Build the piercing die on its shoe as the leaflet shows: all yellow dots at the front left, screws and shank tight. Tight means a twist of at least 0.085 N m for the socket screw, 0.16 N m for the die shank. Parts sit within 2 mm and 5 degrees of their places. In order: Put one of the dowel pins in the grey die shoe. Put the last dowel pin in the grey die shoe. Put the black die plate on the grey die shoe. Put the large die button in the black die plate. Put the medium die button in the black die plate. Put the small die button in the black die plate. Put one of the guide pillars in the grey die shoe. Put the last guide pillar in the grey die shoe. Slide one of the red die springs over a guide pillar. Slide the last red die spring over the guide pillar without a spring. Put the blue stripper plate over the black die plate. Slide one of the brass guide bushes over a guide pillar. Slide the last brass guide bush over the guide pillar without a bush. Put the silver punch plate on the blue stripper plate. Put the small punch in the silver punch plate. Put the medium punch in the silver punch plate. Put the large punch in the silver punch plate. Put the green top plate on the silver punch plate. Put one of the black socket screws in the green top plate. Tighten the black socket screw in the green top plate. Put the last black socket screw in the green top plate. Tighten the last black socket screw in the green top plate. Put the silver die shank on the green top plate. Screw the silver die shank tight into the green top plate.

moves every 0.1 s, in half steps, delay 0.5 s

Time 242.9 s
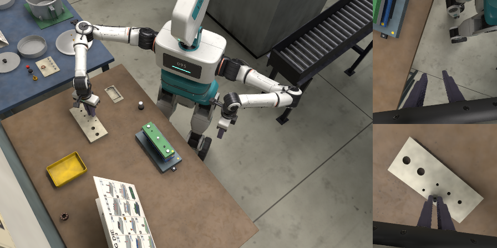C559 R397859472500600500408500540009e392780546 L566823428500600500540500592040e637770448

R500460500
R500480500
hold
hold
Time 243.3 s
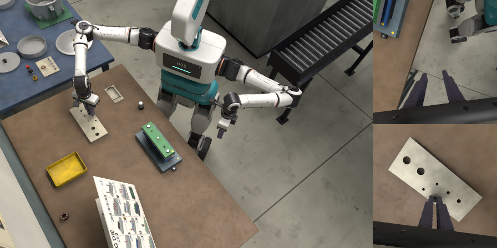C559 R397856472500600500408500540009e392779547 L566823428500600500540500592040e637770448

R511480495500492500500
R523458489500482500500
R540438482500474500500
R554430477501468498500e505468469
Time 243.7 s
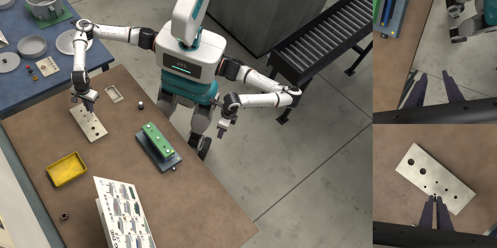C559 R397849472500600500408500540009e392778547 L566823428500600500540500592040e637770448

R564432472501464498500e507464463
R571442470501464498500e509466457
R579456465500464500500
R586466463500464497500
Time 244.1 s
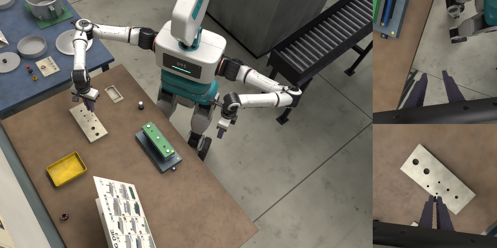C559 R400843470500600499405500531009e392776545 L566823428500600500540500592040e637770448

R588476462500464497500
R590484461500464497500
R592488460501464498500e527478431
R592488460501466498500e533472433
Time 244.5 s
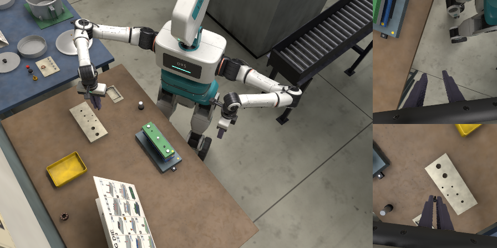C559 R414829464500600500400500505009e395768535 L566823428500600500540500592040e637770448

R591488459498466499500 L500500500
R590488461500464497500
R590488461500464497500
R590488461500466497500
